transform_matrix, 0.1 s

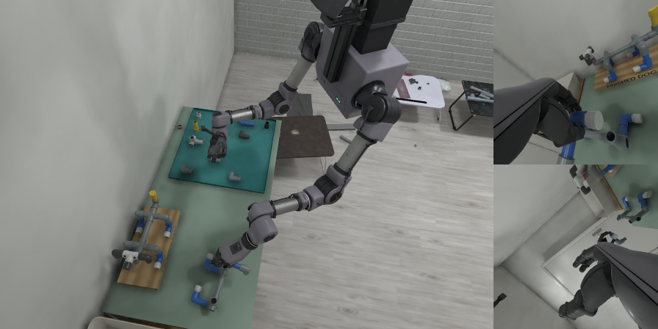R 564 -6 404, -1 44 90, 51 77 -38, 73, tips 15 3 125, 24 91 125, 5 90 125, -11 40 66, -27 38 59. L 657 388 228, 18 4 -98, -98 1 -18, 26, tips 13 -27 123, 22 -66 126, 5 -71 127, -12 -43 55, -28 -41 50. Base. Camera 766 786 1428, -23 -53 -82, -93 36 3
right matrix: 0.858 0.513 -0.011 0.564 -0.456 0.772 0.443 -0.006 0.236 -0.375 0.896 0.404; gripper: 0.073; thumb: 0.015 0.003 0.125; index: 0.024 0.091 0.125; middle: 0.005 0.090 0.125; ring: -0.011 0.040 0.066; little: -0.027 0.038 0.059
left matrix: 0.003 -0.983 0.185 0.657 -0.999 0.005 0.042 0.388 -0.042 -0.185 -0.982 0.228; gripper: 0.026; thumb: 0.013 -0.027 0.123; index: 0.022 -0.066 0.126; middle: 0.005 -0.071 0.127; ring: -0.012 -0.043 0.055; little: -0.028 -0.041 0.050
base: 0.000 0.000 0.000

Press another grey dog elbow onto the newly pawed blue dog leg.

right matrix: 0.858 0.513 -0.011 0.564 -0.456 0.772 0.443 -0.006 0.236 -0.375 0.897 0.404; gripper: 0.072; index: 0.025 0.090 0.125; little: -0.027 0.038 0.060
left matrix: 0.155 -0.981 0.114 0.651 -0.983 -0.141 0.120 0.425 -0.102 -0.131 -0.986 0.209; gripper: 0.011; thumb: 0.015 -0.044 0.119; index: 0.022 -0.058 0.124; middle: 0.005 -0.061 0.124; ring: -0.012 -0.042 0.056
